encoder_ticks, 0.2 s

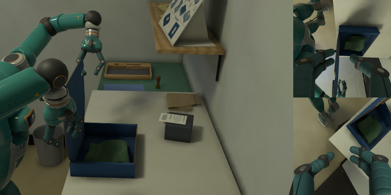R joints 133 99 -89 109 134 -93 -11, 379 -277 262, -2 34 -94, 60 76 26, 33, tips 0 -26 145, 12 25 147, -12 25 147. L joints 115 106 -73 115 -37 81 39, 364 244 257, 1 -58 -82, 100 0 1, 32, tips 0 25 146, 12 -24 146, -12 -24 147. Torso joints 448. Base. Camera 594 -1053 765, 1 90 -43, 100 1 4
3563,3172,1039,3284,3568,989,1921,33,0,-26,145,12,25,147,-12,25,147,3358,3249,1212,3354,1625,2967,2490,32,0,25,146,12,-24,146,-12,-24,147,448,0,0,2048

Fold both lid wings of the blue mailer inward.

3558,3183,1038,3294,3587,1005,1997,33,0,-26,145,12,24,146,-12,24,146,3359,3254,1216,3366,1627,2963,2498,33,0,26,146,12,-24,146,-12,-24,147,448,0,0,2048
